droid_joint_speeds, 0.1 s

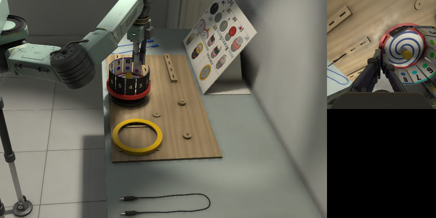R joints 55 107 -69 110 -67 103 -90, 650 23 129, 0 0 -100, -50 -86 0, 2. Torso joints 589. Base. Camera 510 -1135 826, 17 77 -61, 99 -15 9

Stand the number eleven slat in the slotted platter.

[0.00, 0.00, 0.00, 0.00, 0.00, 0.00, 0.00, 1.00, 0.000, 0.000, 0.000, 0.00]
